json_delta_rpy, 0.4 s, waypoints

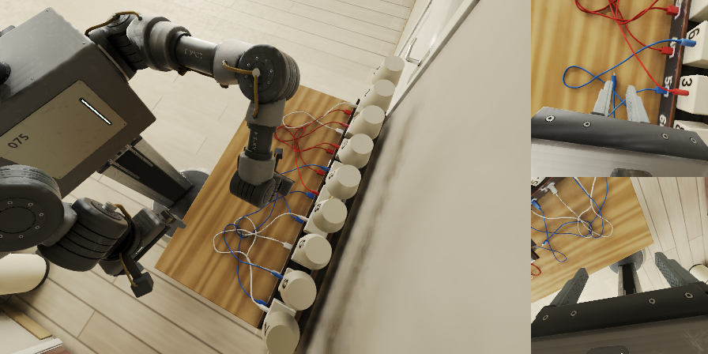R 456 -31 1210, 0 0 -100, 0 -100 0, 110. L 499 328 962, -9 45 -89, 98 20 0, 24. Camera 668 110 1728, -26 23 -94, 74 67 -4

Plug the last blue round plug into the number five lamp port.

{"right": {"position": {"x": 0.0, "y": -0.1, "z": -0.2}}, "left": {"position": {"x": 2.0, "y": -13.7, "z": -50.8}, "rotation": {"roll": 12.3, "pitch": 1.9, "yaw": 12.6}}}
